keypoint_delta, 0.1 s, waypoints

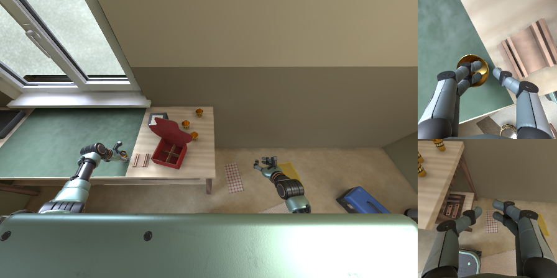R 281 697 297, -11 64 76, 99 0 15, 18, tips 0 -18 146, 12 17 146, -12 17 146. L -523 795 366, 0 94 33, 85 17 -50, 18, tips 0 18 145, 12 -17 147, -12 -17 147. Base. Head 0 57. Camera 847, 0 85 53, 100 0 0

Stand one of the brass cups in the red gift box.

R500500500496500498505500500t500499499i500500500m500500500 L499500500494499505510502495t500495500i500506500m500505500 B500500500 E498501
